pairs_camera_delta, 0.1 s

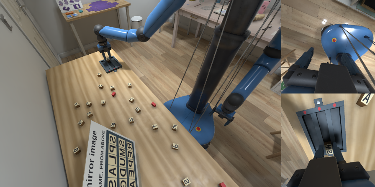R -275 -297 1060, 6 64 77, -86 42 -29, 33. L 538 176 881, 6 63 77, -67 -55 50, 94. Base. Camera 1448, -6 -63 -77

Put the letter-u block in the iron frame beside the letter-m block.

R: position x=+1 y=+6 z=-28 rotation rx=+0.5 ry=+4.0 rz=+4.6 grip=+5 | L: position x=+0 y=+0 z=+0 | base forward=+0 left=+0 turn_left=+0.0
